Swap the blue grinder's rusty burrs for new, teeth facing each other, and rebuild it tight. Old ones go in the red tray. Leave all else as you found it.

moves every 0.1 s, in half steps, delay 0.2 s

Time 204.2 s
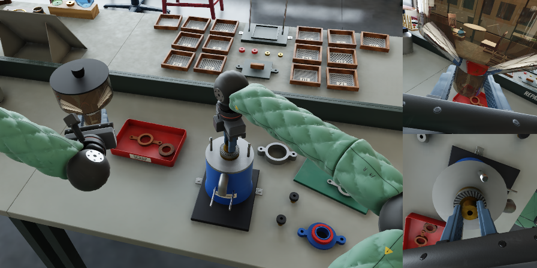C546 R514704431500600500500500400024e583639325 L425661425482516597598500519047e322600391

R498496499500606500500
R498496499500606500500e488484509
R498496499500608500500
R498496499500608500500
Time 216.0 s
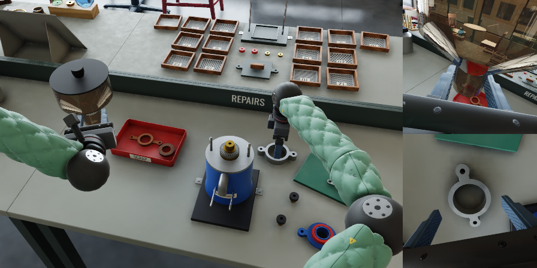C546 R558740463499600500476500403101e577662338 L425661426482516597598500519047e321600391

hold
R498512499
R498530499
R500542498
R500540498500500498500
R500534498
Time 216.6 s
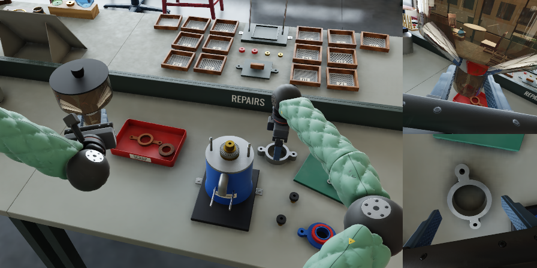C546 R558744463499600500476500403101e577665339 L425661425482516597598500519047e321601391

R498528499
R500516498
hold
hold
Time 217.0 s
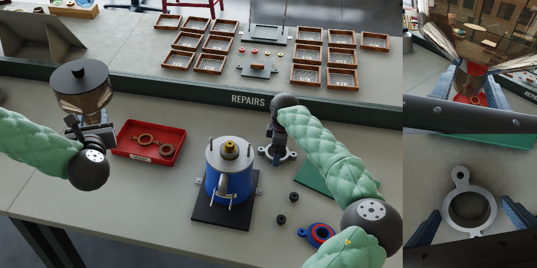C546 R558752463500600500476500403101e576668340 L425661426482516597598500519047e321600391

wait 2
R500496498500500500460
R500496498500500500460
R498496499500500500460
R498496499500500500460
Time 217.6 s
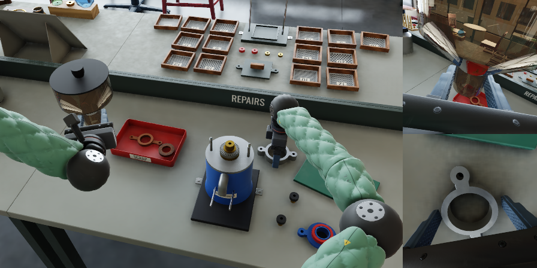C546 R558752463500600500476500403101e576668340 L425661426482516597598500519047e321600391

R498496499500500500460
R500496498500500500490
R499492496500500500490
R499474496500500500490
R498450499
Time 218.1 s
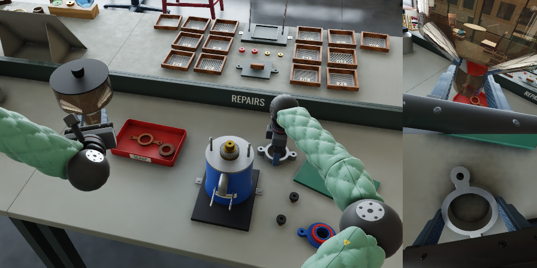C546 R558752463500600500476500403083e576668340 L425661426482516597598500519047e321600391

R495422495
R489402490
R483390488e492456502
R478390487e490456502
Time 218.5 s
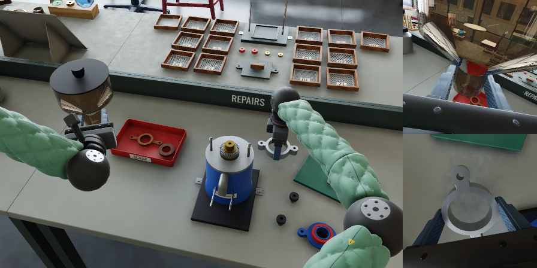C546 R557739462500600500476500403083e578661338 L425661426482516597598500519047e321600391

R478390485e490454500
R477386483
R477388483
R477390483
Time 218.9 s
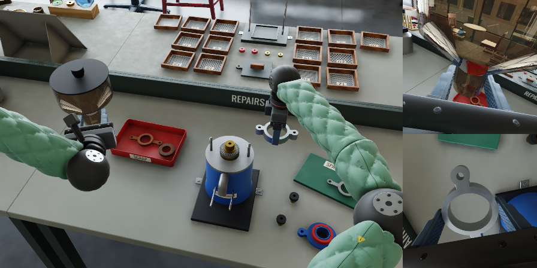C546 R552714459500600500476500403083e578650335 L425661426482516597598500519047e321600391

R470394478
R461402472500502500500
R443416460
R429434449e497468488
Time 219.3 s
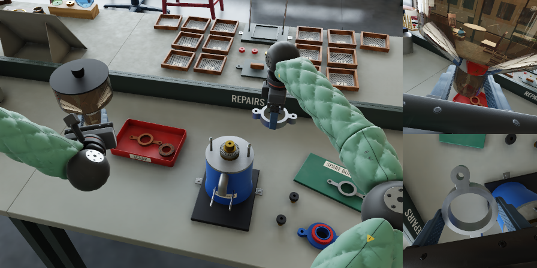C546 R546694454500600500475500403083e578641331 L425661426482516597598500519047e321600391

R418462439e501476487
R413480436e502486491
R411492435e503494493
R412496438e500496498
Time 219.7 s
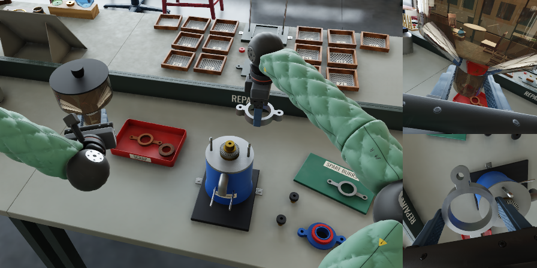C546 R531687444501600500475501403083e580634326 L425661425482516597598500519047e321600391

R424506446e499502502
R438516455e497506507
R463528472e498516511
R483530488e499520513
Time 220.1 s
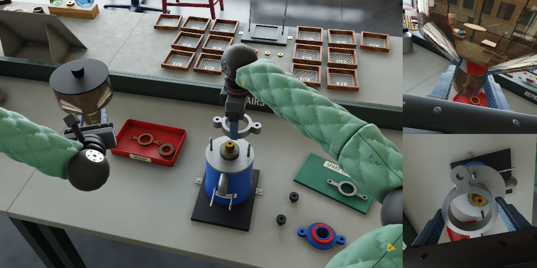C546 R516689433501600500475500403083e581632324 L425661425482516597598500519047e322601391

R495522495e497518513
Re496508509
hold
hold
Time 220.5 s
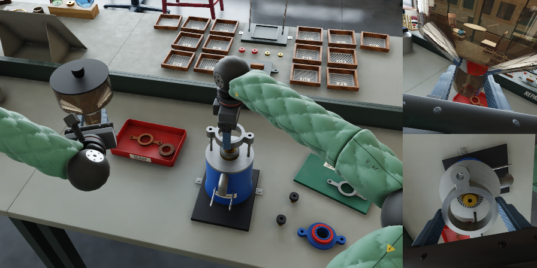C546 R514693431500600500475500403083e581634324 L425662426482516597598500519047e322601391

hold
R500498498
R500502498
R500504498500498500500
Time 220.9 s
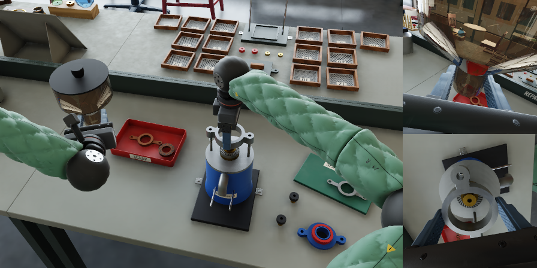C546 R514693431500600500475500403083e582633324 L425661426482516597598500519047e322600391

R500506498
R500506498
R500508498
R500508498
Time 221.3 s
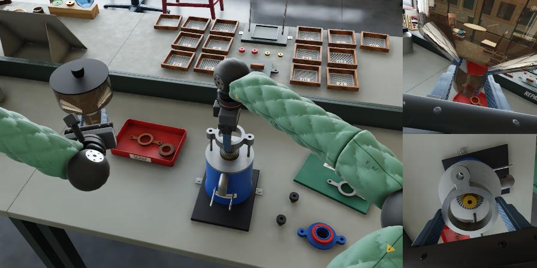C546 R514696431500600500476500403083e582634324 L425661426482516597598500519047e322601391

R500508498
R499508496
R497508497
R498508499
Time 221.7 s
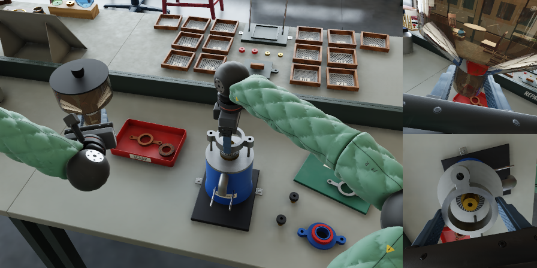C546 R514698431500600500476500403083e582636324 L425661426482516597598500519047e322600391

R500508498
R500508498
R500506498
R498506499
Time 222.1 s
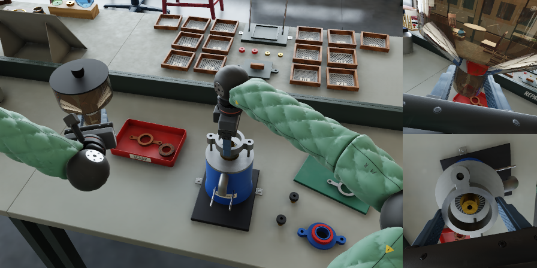C546 R514701431500600500476500403083e582637325 L425661426482516597598500519047e322600391

R500508498
R500508498
R500508498
R498508499
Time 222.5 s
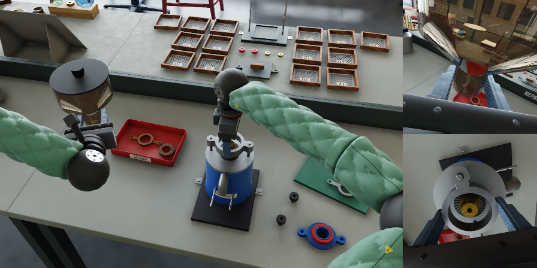C546 R514703431500600500476500403083e583638325 L425661426482516597598500519047e322600391

R498508499
R500506498
R500506498
R500508498
